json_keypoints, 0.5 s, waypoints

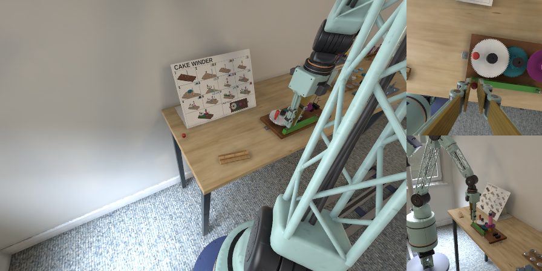R 379 -429 94, 0 0 -100, -1 -100 0, 17. Base. Camera 51 174 608, 61 -31 -73, -46 -89 0
{"arm": {"points": [378.9, -428.9, 213.9, 379.6, -410.7, 93.9, 379.1, -447.2, 93.9]}, "base": [0.0, 0.0, 0.000]}

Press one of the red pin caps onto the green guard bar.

{"arm": {"points": [379.0, -428.8, 199.3, 379.8, -414.7, 79.3, 379.4, -442.7, 79.3]}, "base": [0.0, -0.1, 0.000]}
